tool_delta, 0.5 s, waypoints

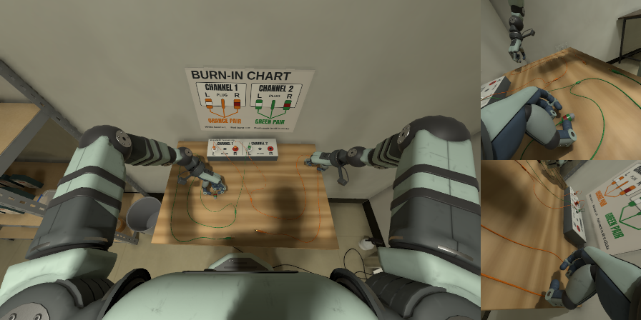R 317 687 401, 8 99 12, -85 0 53, 13, tips 14 22 91, 14 57 92, 5 36 62, -9 34 55. L -105 706 285, 4 87 -49, -100 0 -9, 13, tips 14 -21 91, 14 -58 92, 5 -36 62, -8 -34 56. Base. Head 0 57. Camera 724, 0 84 54, 100 0 0

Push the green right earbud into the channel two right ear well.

R499500500500500500501t499499500i500500500m500500500r500500500 L490498518500500499501t500500500i500500500m500500500r500500499 B500500500 E499500
